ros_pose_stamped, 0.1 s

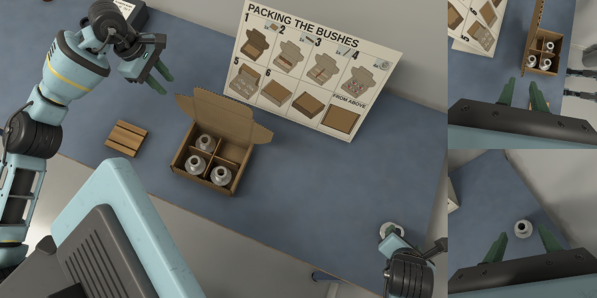R 550 -581 104, 57 -20 -80, -33 -94 0, 64. L 655 110 224, 1 -47 -88, -100 1 -1, 30. Base. Camera 298 -209 990, 31 14 -94, 40 -92 0
right_pose: {position: {x: 0.5497, y: -0.5811, z: 0.1044}, orientation: {x: 0.935, y: -0.160, z: 0.312, w: 0.051}}
right_gripper: {position: 0.0636}
left_pose: {position: {x: 0.6554, y: 0.1102, z: 0.2244}, orientation: {x: 0.682, y: -0.690, z: 0.174, w: 0.167}}
left_gripper: {position: 0.0301}
base: {forward: 0.0000, left: 0.0000, turn_left: 0.000}

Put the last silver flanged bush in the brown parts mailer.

right_pose: {position: {x: 0.5531, y: -0.5814, z: 0.0988}, orientation: {x: 0.935, y: -0.160, z: 0.312, w: 0.051}}
left_pose: {position: {x: 0.6555, y: 0.1098, z: 0.2238}, orientation: {x: 0.683, y: -0.689, z: 0.174, w: 0.166}}
base: {forward: 0.0001, left: 0.0002, turn_left: 0.000}
